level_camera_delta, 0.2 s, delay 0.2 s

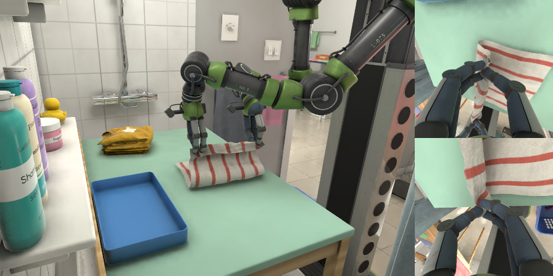R 169 326 879, 15 94 -31, -28 34 90, 0, tips 0 -10 143, 12 1 145, -12 2 145. L -22 327 806, 15 94 -31, -37 35 86, 0, tips 0 5 145, 12 -6 146, -12 -6 146. Base. Camera 1238, 1 34 94, 100 -3 0

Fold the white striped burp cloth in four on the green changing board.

R484538537489502494500t500527483i500479487m500478487 L484538537489502494500t500470480i500524487m500523487 B500500500
